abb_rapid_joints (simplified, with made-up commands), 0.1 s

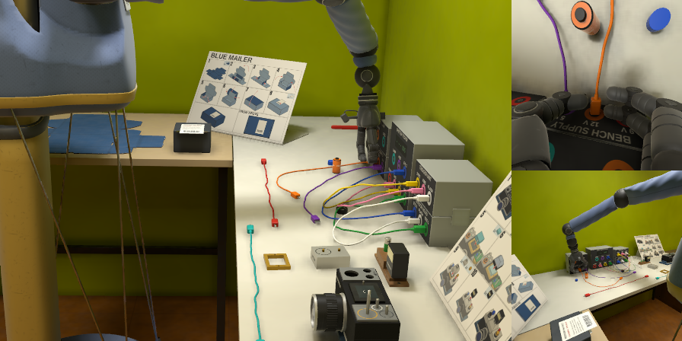R joints 92 4 -122 68 -71 6 77, 877 -10 27, 3 -21 -98, 20 96 -20, 24, tips 0 -24 159, 15 23 160, -15 22 160. Torso joints 794. Base. Camera 90 -1874 640, 21 93 -31, 98 -22 3
MoveAbsJ [91.6,3.6,-122.0,68.2,-71.3,6.2,77.0], v10, fine, tool0;
g_MoveTo 24.1;
Set_thumb [0.0,-24.2,158.5];
Set_index [15.2,23.1,160.1];
Set_middle [-15.2,21.8,159.8];
Set_torso [794.4];
Set_base [0.0,0.0,0.0];

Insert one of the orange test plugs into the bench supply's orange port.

MoveAbsJ [91.6,3.7,-122.0,68.1,-71.3,6.2,77.0], v20, fine, tool0;
Set_thumb [0.0,-24.4,158.0];
Set_index [15.2,22.8,159.9];
Set_middle [-15.2,21.8,160.8];
Set_base [0.1,0.0,0.0];
